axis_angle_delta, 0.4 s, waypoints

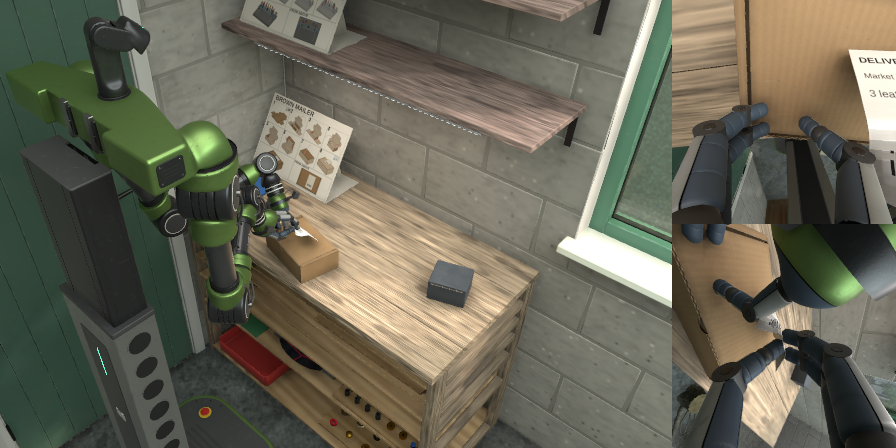R 506 -22 1027, 83 -19 -53, 51 -12 85, 0, tips 0 -7 145, 12 5 146, -12 5 146. L 528 66 952, 0 0 -100, -22 -98 0, 32, tips 0 25 146, 12 -26 148, -12 -23 146. Camera -544 -1166 2274, 58 53 -62, 67 -74 0

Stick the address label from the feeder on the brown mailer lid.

right position: 0.7 0.0 -0.4; rotation: -0.21 -0.98 0.01 2.2; thumb: 0.0 0.7 -0.3; index: 0.0 -0.6 -0.3; middle: 0.0 -0.6 -0.2
left position: 5.4 -0.6 1.7; rotation: -0.55 0.84 0.05 0.2; gripper: 3.1; thumb: 0.0 -0.1 0.0; index: 0.0 0.2 -0.1; middle: 0.0 0.0 0.0
